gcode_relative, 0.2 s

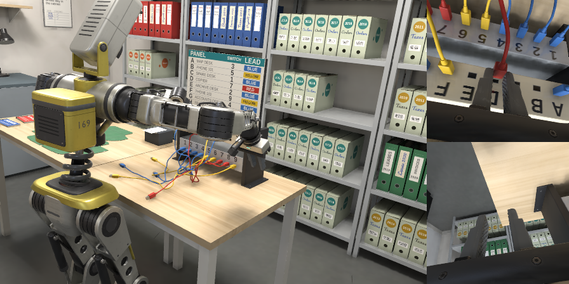R 362 -485 186, 49 -9 -87, 17 98 0, 29. L 537 -112 207, 61 -11 -78, 17 98 0, 15. Base. Camera -805 -940 647, 84 46 -30, 50 -86 7

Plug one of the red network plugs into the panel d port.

T2 G91 G1 X0.9 Y0.1 Z-0.3 A0.0 B0.0 C0.0 S0.0
